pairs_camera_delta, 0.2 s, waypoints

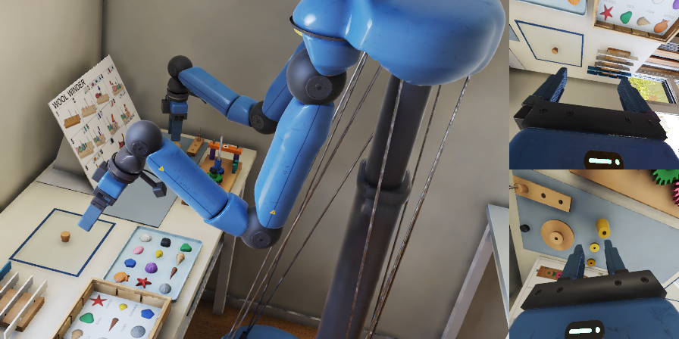R -254 -114 2034, -14 85 50, 29 52 -80, 38. L -343 90 1391, -55 67 50, -20 47 -86, 94. Base. Camera 1071, 15 -85 -50

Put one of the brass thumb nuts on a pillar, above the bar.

R: position x=-37 y=+26 z=+9 rotation rx=+1.5 ry=-6.5 rz=-3.4 | L: position x=+0 y=+0 z=+0 | base forward=+0 left=+0 turn_left=+0.0
